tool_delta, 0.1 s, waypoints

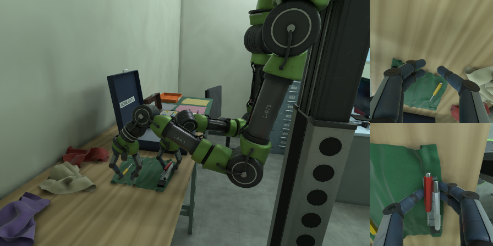R -48 516 932, 0 100 0, 98 0 -18, 25, tips 0 -22 146, 12 21 147, -12 21 147. L -186 438 724, -1 100 6, -100 0 -9, 23, tips 0 21 145, 12 -19 147, -12 -19 147. Base. Camera 1356, 1 31 95, 100 -5 0

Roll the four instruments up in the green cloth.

R500500500500500500485t500503498i500497500m500496500 L499500501500500500501i500500500m500500500 B500500500
